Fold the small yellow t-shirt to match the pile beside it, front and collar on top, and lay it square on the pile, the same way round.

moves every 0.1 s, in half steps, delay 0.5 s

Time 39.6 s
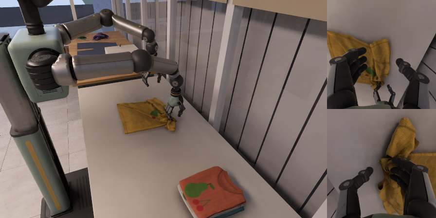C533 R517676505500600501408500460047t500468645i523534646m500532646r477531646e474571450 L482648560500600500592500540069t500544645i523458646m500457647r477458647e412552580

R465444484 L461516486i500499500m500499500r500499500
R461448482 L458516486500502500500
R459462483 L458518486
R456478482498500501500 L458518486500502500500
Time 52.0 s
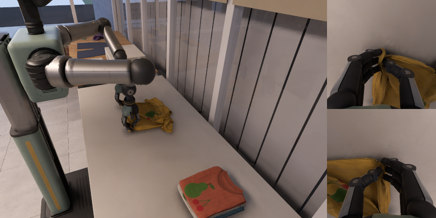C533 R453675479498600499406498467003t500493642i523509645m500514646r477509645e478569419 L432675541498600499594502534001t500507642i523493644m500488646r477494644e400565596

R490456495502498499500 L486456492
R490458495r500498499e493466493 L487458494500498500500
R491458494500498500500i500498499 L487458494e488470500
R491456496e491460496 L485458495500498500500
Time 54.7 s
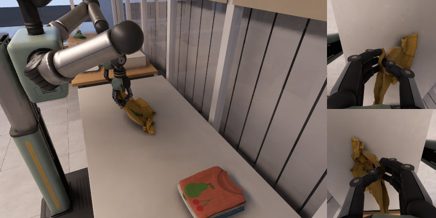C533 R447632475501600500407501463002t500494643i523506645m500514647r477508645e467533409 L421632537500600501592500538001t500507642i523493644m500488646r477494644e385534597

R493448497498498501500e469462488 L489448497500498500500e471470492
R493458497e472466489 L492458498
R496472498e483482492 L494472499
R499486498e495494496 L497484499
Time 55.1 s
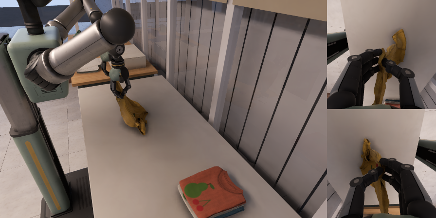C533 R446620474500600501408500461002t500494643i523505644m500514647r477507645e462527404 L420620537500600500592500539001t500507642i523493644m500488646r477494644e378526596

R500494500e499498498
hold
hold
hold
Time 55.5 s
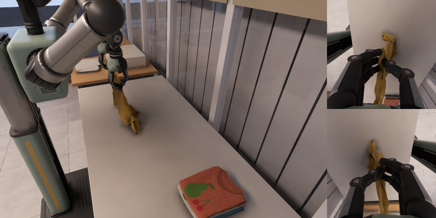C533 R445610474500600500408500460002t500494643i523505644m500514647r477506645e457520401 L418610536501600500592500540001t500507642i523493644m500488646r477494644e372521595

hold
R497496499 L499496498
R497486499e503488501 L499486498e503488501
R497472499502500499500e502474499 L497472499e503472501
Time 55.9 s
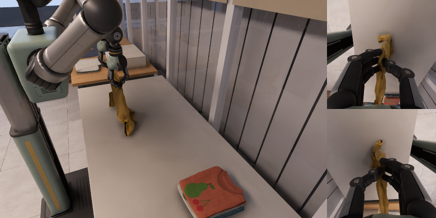C533 R445609474499600500408500460002t500494643i523505644m500514647r477506645e456520401 L418609536500600500592500540001t500507642i523493644m500488646r477494644e372521595

R496462498e502462499 L497460499e501462502
R496452498e500458500 L497452499e500458500
R499446498e498456501 L497448499e497456499
R499454498e499458503 L497454499e500458500
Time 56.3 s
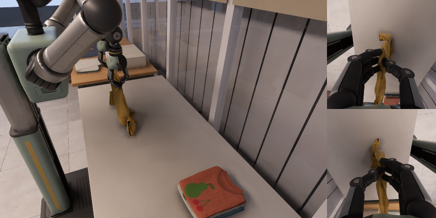C533 R445608474500600500408500460002t500494643i523505644m500514647r477506645e456519401 L418608536500600500592500540001t500507642i523493644m500488646r477494644e372519595

R497456499e501458502 L497454499e502458499
R497456499e502458503 L499456498e502458499
R497458499e502460503 L499458498e503460501
R497460499e502460503 L497460499e503462501
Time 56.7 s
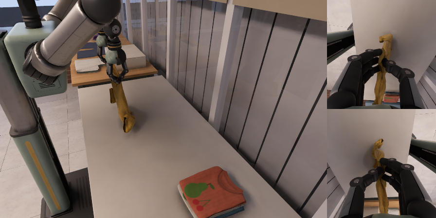C533 R445599474500600501408500460002t500494643i523505644m500514647r477506645e456509400 L418599536500600500592500540001t500507642i523493644m500488646r477494644e371510595

R499460498e502460503 L497460499e501462502
R499456498e501460502 L496458498e500460500
R497458499e501460502 L496458498e500460500
R497458499e501460502 L497458499e502460499
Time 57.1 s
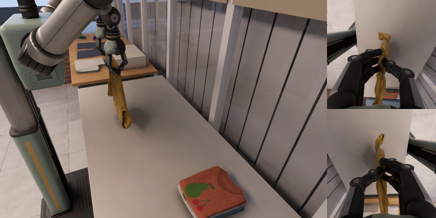C533 R445589474500600501408500460002t500494643i523505644m500514647r477506645e456500401 L418589536500600500592500540001t500507642i523493644m500488646r477494644e371501594

R496460498e502460503 L497460499e503462501
R496464498e505462504 L497464499e506462501
R497474499e506466506 L497472499e508466502
R499486498 L499486498e506482501
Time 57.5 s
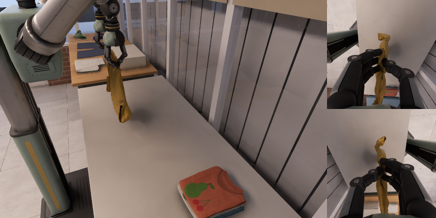C533 R445580474500600501408500460002t500494643i523505644m500514647r477506645e456491400 L418580536500600500592500540001t500507642i523493644m500488646r477494644e371492594

hold
hold
hold
hold
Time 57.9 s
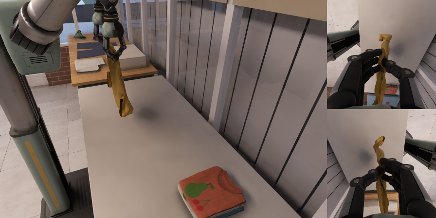C533 R445572474500600501408500460002t500494643i523505644m500514647r477506645e456483401 L418572536500600500592500540001t500507642i523493644m500488646r477494644e372484595

hold
hold
hold
L497498499
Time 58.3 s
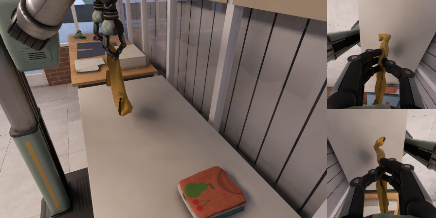C533 R445572474500600501408500460002t500494643i523505644m500514647r477506645e456482401 L418572536500600500592500540001t500507642i523493644m500488646r477494644e372483595

R497498499
hold
hold
hold
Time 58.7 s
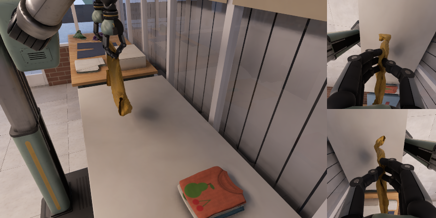C533 R445571474500600501408500460002t500494643i523505644m500514647r477506645e456482401 L418572536500600500592500540001t500507642i523493644m500488646r477494644e372483595

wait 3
R496498498498500501500 L496498498
R493498497 L493498497498500501500
R488500496499500503500 L488500496498500504500
R482500494499500506500 L484500493497500507500
R480500491497500507500 L479500489497500507500
R477502489496500509500 L477502489496500509500
R471504487496500512500 L471504487495500510500
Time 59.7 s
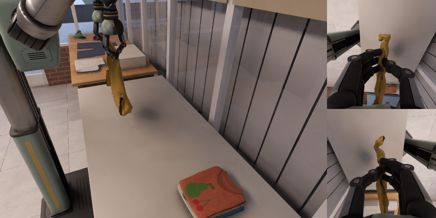C533 R445571474499600500408499460002t500494643i523505644m500514647r477506645e456482401 L418571536500600500592500540001t500507642i523493644m500488646r477494644e372483595

R469506488496500512500i500499500 L470504486495500510500
R468506487494498513500 L468506487496500512500
R467508485494498513500 L467508485495500515500
R466512486494500513500i500499500 L467512485493500516500
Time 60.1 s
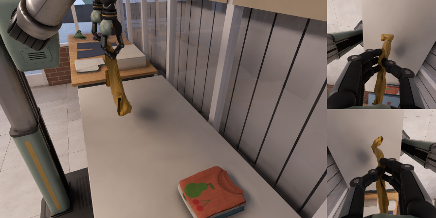C533 R441572472494600498408494460002t500495643i523505644m500514647r477506645e457483401 L413572534494600497591506540001t500507642i523493644m500488646r477494644e372484595

R468514487494500513500 L467514485492500514500e508510505
R468516487493500516500 L468516487494500513500
R469520488495500515500m500489496 L471518487494500513500
R475522490496500512500 L476522487496500512500
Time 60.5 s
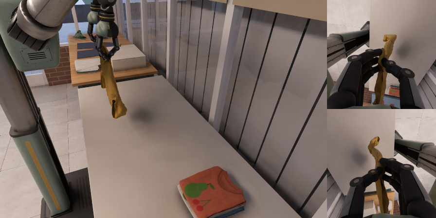C533 R434574469485599494410484460002t500495643i523505644m500514648r477506645e459485400 L407574531485599493590516540001t500507642i523493644m500488646r477494644e373486596

R480524491496500509500e510512508 L480524491496500509500
R484524493497500507500 L484524493497500507500
R488526496496500505500 L488524496498500504500
R493526497 L493528497
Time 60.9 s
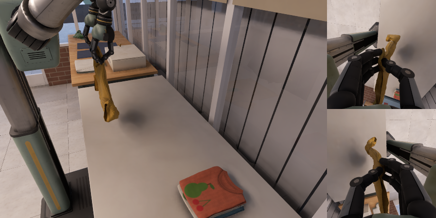C533 R427578466474596490412472461002t500495643i523504644m500514648r477506645e462489401 L400578528475596489588528539001t500507642i523493644m500488646r477494644e375489598

R500528500500500500500 L501530502
R511534503502500496500 L510532505501500497500
R521538508503500493500 L520536509501500494500
R528542511503500493500 L528542511503500493500
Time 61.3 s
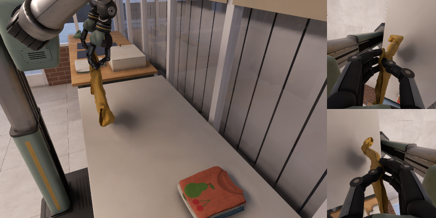C533 R424583465469594487414466462002t500495643i523504644m500514648r477506645e464492404 L397583527469594486586533538001t500507642i523493644m500488646r477494644e379493599

R533544515505500492500 L533544515505500492500e524514493
R537544515504500491500 L535544516504500491500
R536542513504500491500e509514523 L535542516504500491500
R534542514504500491500 L533542515504500491500
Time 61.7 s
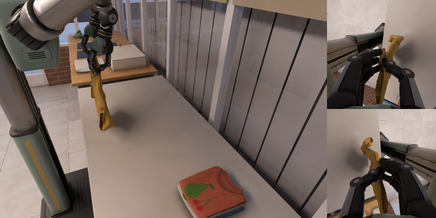C533 R426590466470595487414467462002t500495643i523504644m500514648r477506645e467495407 L399590528470595486587533538001t500507642i523493644m500488646r477494644e382497599

R532540513504500491500 L531542516504500491500
R533538515504500491500 L531540516505500492500
R534540514504500491500 L534538514505498492500
R534540514504500491500 L534540514504500491500
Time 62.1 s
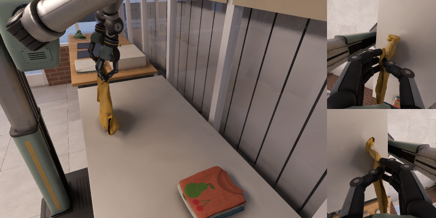C533 R434599469475596489412473461002t500495643i523504644m500514648r477506645e470500411 L407599531476596489588527538001t500507642i523493644m500488646r477494644e387501598

R535540516504500491500 L535540516504500491500
R535538516505500492500 L537538518504500491500
R537538515505500492500 L537540518504500491500e520518490
R537540515504500491500 L537540518504500491500
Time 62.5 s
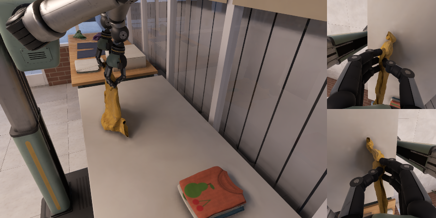C533 R442609473481598492411479460002t500495643i523504644m500514648r477506645e472504415 L415609535481598491590521539001t500507642i523493644m500488646r477494644e392506597

R540540515504500491500 L538538516504500491500
R540538515504500491500e505520523 L538538519505500492500
R539538518504502491500 L538540519505500492500
R538538516504500491500 L539538518504500491500
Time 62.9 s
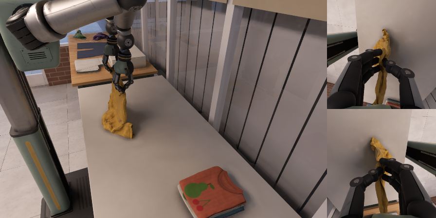C533 R450618476486599495410485460002t500495643i523504644m500514648r477506645e474510418 L423618538487599494591514540001t500507642i523493644m500488646r477494644e396510596

R541538517504500491500 L539538518504500491500
R541538517504500491500 L539538518504500491500
R538538516504500491500 L539538518504500491500
R540536515504500491500e506542510 L538538519505500490500
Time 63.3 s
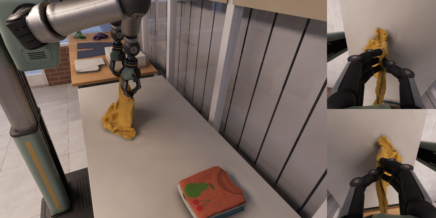C533 R460628481493600497409493460002t500495643i523504644m500514648r477506645e476514422 L434628543493600497591508540001t500507642i523493644m500488646r477494644e400515594

R540536515505500492500e506546506 L539536518504500491500e511542495
R540536515505500492500e504544507 L539536518505500492500e507546500
R540538515504500491500e502550508 L539538521505498492500e514538492
R540536515504500491500e502546508 L539536518504500491500e513532490
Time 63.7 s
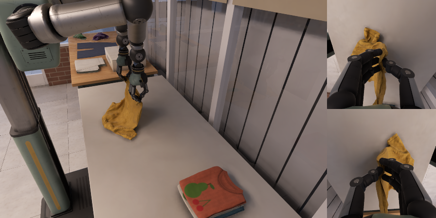C533 R469636485499600500408499460002t500495643i523504644m500514647r477506645e477520426 L442636546499600499592502540001t500507642i523493644m500488646r477494644e403521593

R540536515504500491500 L539536518504500491500e507546496
R539536518504500491500e501518513 L539536518504500491500e506546494
R539536518504500491500 L539534521504500491500
R541534517502500492500 L540534520504500491500
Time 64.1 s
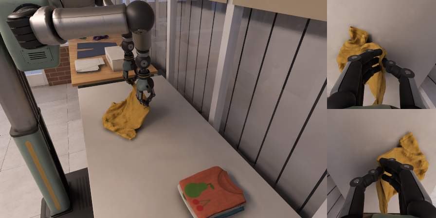C533 R478644489505600502409505460002t500495643i523504644m500514647r477506645e478530427 L451644550504600502592495540001t500507642i523493644m500488646r477494644e405529592

R542534519502500492500e496544517 L540536520504500491500
R541534517505500492500e496552505 L542534519504500491500
R542536514505500492500 L541534517505500492500e510540482
R540534515504500491500 L539534518505500492500e505550485
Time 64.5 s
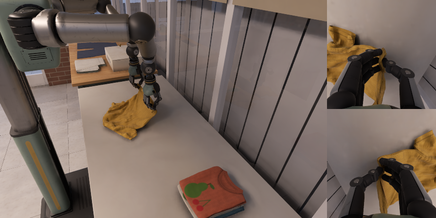C533 R487652493511599505409512460002t500495643i523504644m500514647r477506645e478536431 L461652554511599504591489540001t500507642i523493644m500488646r477494644e407537591

R538530516504500491500 L538530519504500491500
R535530516504500491500 L535530519504500491500
R534526514503500493500 L534526517503500493500
R532524511503500493500 L530524514503500493500
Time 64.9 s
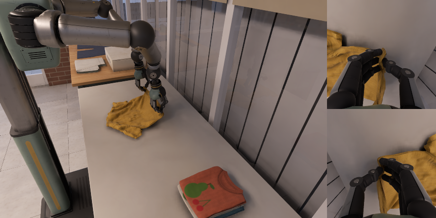C533 R497661497516598507410517460002t500495643i523504644m500514647r477506645e477545433 L470661559517598507590482540001t500507642i523493644m500488646r477494644e409544587

R528522511503500493500 L529520513503500493500
R525518510503500493500e491532515 L523518511503500493500
R521516508e489534509 L521516508
R518514506502500496500 L517514508502500496500
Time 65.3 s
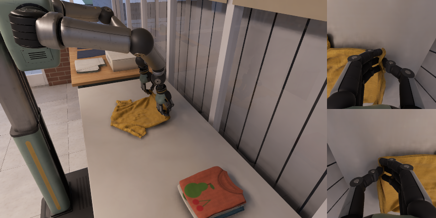C533 R506668501522597509411524461002t500495643i523504644m500514647r477506645e475551438 L479668563522597509589476539001t500507642i523493644m500488646r477494644e411551583

R515510505 L514510508502500496500
R512508504501500497500 L510508505
R509506504501500497500 L508506505501500497500
R504502502501500497500 L505504504e499518494
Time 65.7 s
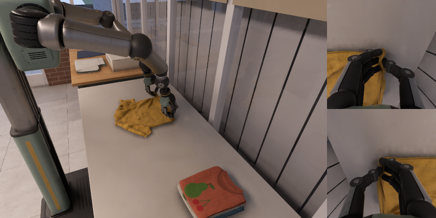C533 R513673504525596511412528461002t500495643i523504644m500514647r477506645e474556441 L486673566526596511588472539001t500507642i523493644m500488646r477494644e413556579

R503500501 Le495520496
L498498501
hold
hold
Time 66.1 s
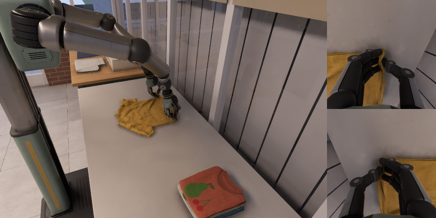C533 R516676505527596512413529461002t500495643i523504644m500514647r477506645e472559443 L489676567527595512587470538001t500507642i523493644m500488646r477494644e414558577

hold
hold
R500498500t500505497i500502500m500492497r500500499 L501498502t500496498i500499500m500504498r500499500
R503496501t500493501i500512502m500502499r500510502 L502496503t500508501i500490502m500495500r500490502
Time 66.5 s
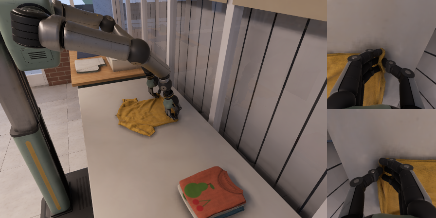C533 R517676506528595512413530461002t500495643i523504644m500514647r477506645e472559444 L490676567528595512587469538001t500507642i523493644m500488646r477494644e413560577

R503496501t500479502i500521502m500513499r500520502 L501496502t500521502i500481502m500485500r500480502
R504496500t500475502i500522502m500517500r500522502 L503496501t500524503i500479502m500482501r500479502
R504496502t500479501i500516501m500514500 L504496500t500519502
R502496503t500488500i500509500r500508500 L503496501r500492500
R501496502 L503496501
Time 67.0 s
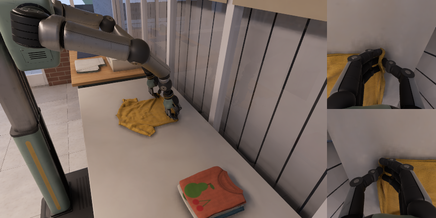C533 R518676506528595512413530461003t500493643i523507645m500514647r477509645e472560444 L491676568528595512587470538003t500508642i523490645m500487646r477491645e413560577

R503496501 L503496501i500499500
R504496502 L506494501
R504496502
R503496501 L503496501
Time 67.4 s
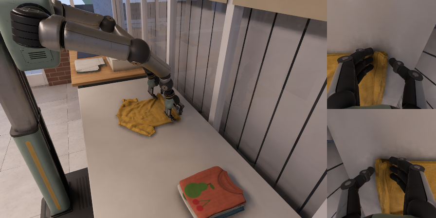C533 R519676506528595512413530461042t500470645i523529647m500530647r477530647e472560445 L492676568528595512587470538041t500530645i523470647m500471647r477471647e413560576

R503496501 L504496502
R503496501 L504496502
R503496501 L502496503
R503496501 L501496502
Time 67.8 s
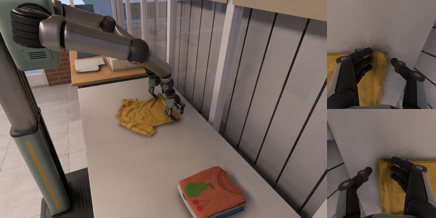C533 R520675507528595512413530461045t500468645i523530647m500531646r477531647e471560446 L493675569528595512587470538044t500532645i523470647m500470647r477470647e414560575

R503496501 L503496501
hold
hold
R497496499
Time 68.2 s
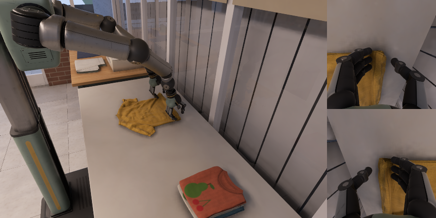C533 R522675508528595512413530461045t500468645i523530647m500531646r477531647e471560447 L495675570528595512587470538044t500532645i523470647m500470647r477470647e414561574

hold
hold
hold
R494502499 L498500497
R493506500 L496504493
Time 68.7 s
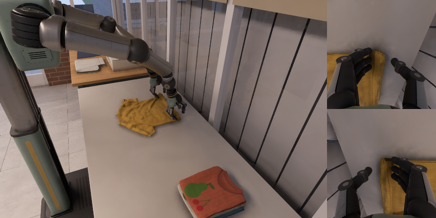C533 R522675508528595512413530461045t500468645i523530647m500531646r477531647e471560447 L495675570528595512587470538044t500532645i523470647m500470647r477469647e415561574

R491508501 L495506491
R491506501 L495506491
R491506501 L495506491
R492506502 L495506491
L497504495
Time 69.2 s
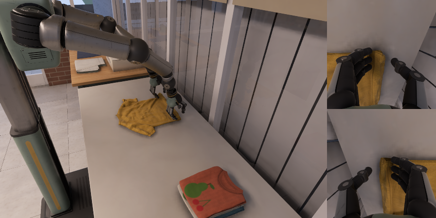C533 R522675508528595512413530461045t500468645i523530647m500531646r477531647e471560448 L495675569528595512587470538044t500532645i523470647m500470647r477470647e415561573

hold
hold
hold
hold
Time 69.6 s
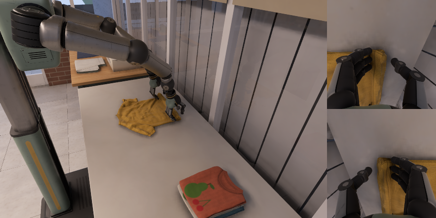C533 R520677508528595512413530461045t500468645i523530647m500531646r477531647e470562448 L495677568528595512587470538044t500532645i523470647m500470647r477469647e415562572

hold
R496496498 L496496500
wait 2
L496498498
hold
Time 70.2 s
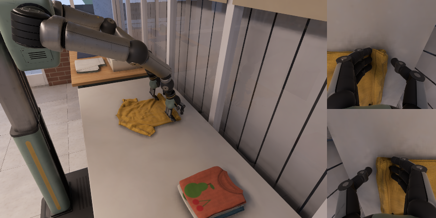C533 R520678509528595512413530461045t500468645i523530647m500531646r477531647e470562448 L495677567528595512587470538044t500532645i523470647m500470647r477470647e415563572

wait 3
B501500500
B502500500
B502500500
B502500500
B503500500
